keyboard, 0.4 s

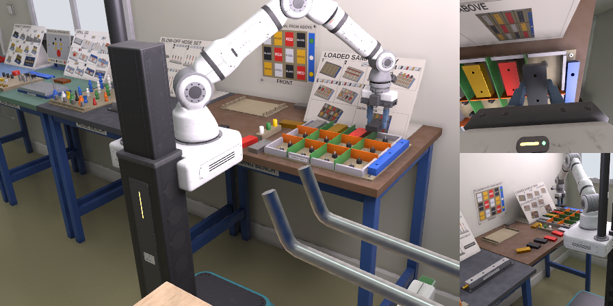R 479 591 1554, -1 100 -1, 78 0 -63, 42. Base. Camera 673, -2 40 92, 100 6 0

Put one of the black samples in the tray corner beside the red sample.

> d15 f17 s12 x10
